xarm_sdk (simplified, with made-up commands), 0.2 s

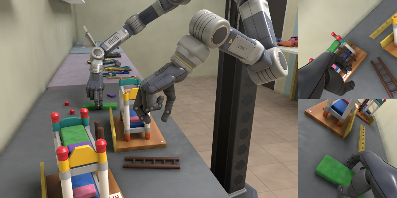R 498 -227 26, 0 0 -100, 39 92 0, 51, tips 15 13 124, 24 79 126, 7 79 125, -10 40 64, -21 40 57. L 523 381 186, 0 0 -100, -92 38 0, 25, tips 15 -27 124, 23 -67 126, 7 -67 125, -10 -40 66, -21 -39 59. Base. Camera 796 898 426, -42 -85 -32, -90 44 -1
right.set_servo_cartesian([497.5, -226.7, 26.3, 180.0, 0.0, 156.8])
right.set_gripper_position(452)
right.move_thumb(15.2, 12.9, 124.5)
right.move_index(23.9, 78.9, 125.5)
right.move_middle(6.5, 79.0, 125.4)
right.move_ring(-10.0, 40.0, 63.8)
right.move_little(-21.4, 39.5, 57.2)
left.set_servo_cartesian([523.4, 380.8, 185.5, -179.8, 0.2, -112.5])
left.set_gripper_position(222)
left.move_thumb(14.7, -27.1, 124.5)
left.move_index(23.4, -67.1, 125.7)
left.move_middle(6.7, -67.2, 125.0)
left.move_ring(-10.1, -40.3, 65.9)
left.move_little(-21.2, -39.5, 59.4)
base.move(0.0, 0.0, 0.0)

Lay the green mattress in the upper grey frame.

right.set_servo_cartesian([498.5, -226.7, 44.7, 180.0, 0.0, 156.8])
right.set_gripper_position(319)
right.move_thumb(15.2, 24.9, 123.5)
right.move_index(22.9, 70.9, 124.5)
right.move_middle(6.5, 71.0, 124.4)
right.move_ring(-10.0, 40.0, 60.8)
right.move_little(-20.4, 40.5, 55.2)
left.set_gripper_position(224)
left.move_thumb(14.8, -26.6, 124.5)
left.move_index(23.9, -67.6, 125.8)
left.move_ring(-10.1, -40.3, 65.7)
left.move_little(-20.9, -39.5, 59.4)
